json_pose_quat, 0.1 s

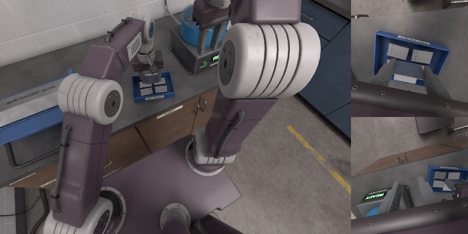R 320 -322 299, 10 -5 -99, 3 100 -4, 38. L 452 -156 113, 16 -5 -99, 31 95 0, 59. Camera -2 -32 624, 41 -22 -89, -48 -88 0
{"right": {"position": [0.320, -0.322, 0.299], "rotation": [0.048, 0.014, 0.998, -0.022], "gripper": 0.038}, "left": {"position": [0.452, -0.156, 0.113], "rotation": [0.085, 0.156, 0.984, -0.011], "gripper": 0.059}}

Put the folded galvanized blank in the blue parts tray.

{"right": {"position": [0.319, -0.323, 0.299]}, "left": {"position": [0.452, -0.156, 0.110], "gripper": 0.052}}
